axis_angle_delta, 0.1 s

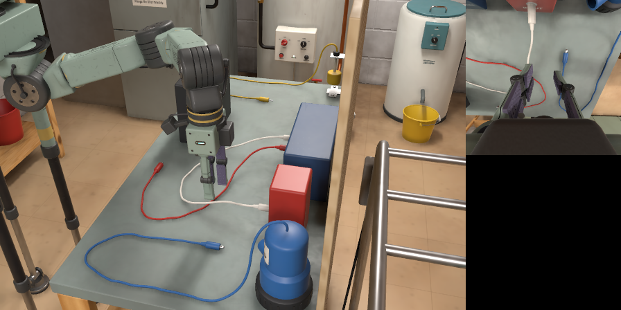R 777 -228 113, 4 0 -100, 4 -100 0, 38. Base. Camera 1033 -943 694, -24 79 -56, 96 27 -2

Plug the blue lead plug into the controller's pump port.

position: -0.2 -4.5 -2.3; rotation: -0.67 -0.65 0.35 0.5
base: 0.0 0.0 0.0
